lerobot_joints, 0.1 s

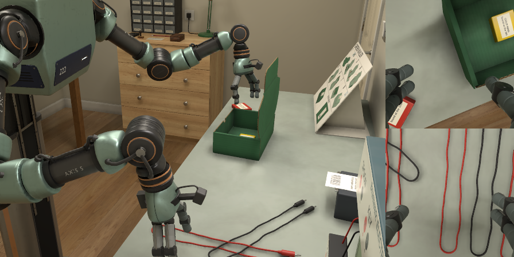R joints 13 45 102 48 -97 102, 511 -430 88, 24 4 -97, -4 -100 -5, 108, tips 0 -63 146, 12 62 147, -12 62 146. L joints 39 27 77 33 -108 52, 603 395 112, 15 -14 -98, -57 -82 3, 93, tips 0 56 146, 12 -54 147, -12 -54 147. Torso joints 732. Base. Camera 631 -1009 601, -15 90 -41, 99 16 0
{"right_j1.pos": 13.2, "right_j2.pos": 45.3, "right_j3.pos": 102.2, "right_j4.pos": 47.8, "right_j5.pos": -97.2, "right_j6.pos": 101.7, "right_grip.pos": 86, "right_thumb_x.pos": 0.0, "right_thumb_y.pos": -63.0, "right_thumb_z.pos": 145.7, "right_index_x.pos": 11.5, "right_index_y.pos": 62.1, "right_index_z.pos": 146.9, "right_middle_x.pos": -11.5, "right_middle_y.pos": 62.0, "right_middle_z.pos": 146.4, "left_j1.pos": 38.7, "left_j2.pos": 26.8, "left_j3.pos": 76.6, "left_j4.pos": 33.0, "left_j5.pos": -108.1, "left_j6.pos": 52.1, "left_grip.pos": 74, "left_thumb_x.pos": 0.0, "left_thumb_y.pos": 55.7, "left_thumb_z.pos": 145.8, "left_index_x.pos": 11.5, "left_index_y.pos": -54.4, "left_index_z.pos": 146.8, "left_middle_x.pos": -11.5, "left_middle_y.pos": -54.4, "left_middle_z.pos": 146.5, "t1.pos": 732.4, "forward.pos": 0.0, "left.pos": 0.0, "turn_left.pos": 0.0}

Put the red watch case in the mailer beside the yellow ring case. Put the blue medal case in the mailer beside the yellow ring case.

{"right_j1.pos": 15.2, "right_j2.pos": 47.8, "right_j3.pos": 93.3, "right_j4.pos": 45.9, "right_j5.pos": -94.9, "right_j6.pos": 105.3, "right_grip.pos": 86, "right_thumb_x.pos": 0.0, "right_thumb_y.pos": -62.8, "right_thumb_z.pos": 145.8, "right_index_x.pos": 11.5, "right_index_y.pos": 62.5, "right_index_z.pos": 146.8, "right_middle_x.pos": -11.5, "right_middle_y.pos": 62.4, "right_middle_z.pos": 147.1, "left_j1.pos": 38.1, "left_j2.pos": 29.9, "left_j3.pos": 75.5, "left_j4.pos": 32.4, "left_j5.pos": -106.0, "left_j6.pos": 64.0, "left_grip.pos": 74, "left_thumb_x.pos": 0.0, "left_thumb_y.pos": 55.4, "left_thumb_z.pos": 145.6, "left_index_x.pos": 11.5, "left_index_y.pos": -54.7, "left_index_z.pos": 146.8, "left_middle_x.pos": -11.5, "left_middle_y.pos": -54.5, "left_middle_z.pos": 146.4, "t1.pos": 732.4, "forward.pos": 0.0, "left.pos": 0.1, "turn_left.pos": 0.0}
